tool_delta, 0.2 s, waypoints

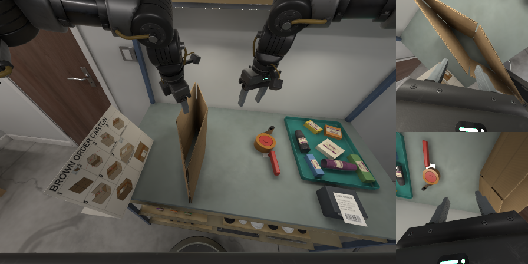R 186 340 442, -4 99 9, -94 0 -34, 60. L -59 346 434, 9 97 23, 46 16 -87, 64. Base. Head 0 49. Camera 1584, 0 76 65, 100 0 0

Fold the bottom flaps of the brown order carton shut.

R461536502500500500500 L485522501490496560497 B500500500 E499497
